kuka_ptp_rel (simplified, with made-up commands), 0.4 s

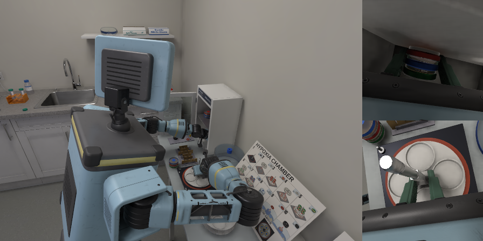R joints 99 29 -103 103 -103 40 3, 467 13 49, 14 56 -82, 96 -27 -1, 21. L joints 84 23 -76 50 48 -19 27, 786 195 57, 83 -27 -48, 30 96 -3, 58. Torso joints 468. Base. Camera -72 -628 850, 47 74 -49, 85 -53 2

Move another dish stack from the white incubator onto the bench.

R: PTP_REL {A1 -0.46, A2 -0.13, A3 -0.15, A4 -0.36, A5 -0.34, A6 -0.31, A7 -0.12}
R: GRIP(11.6)
L: GRIP(53.2)
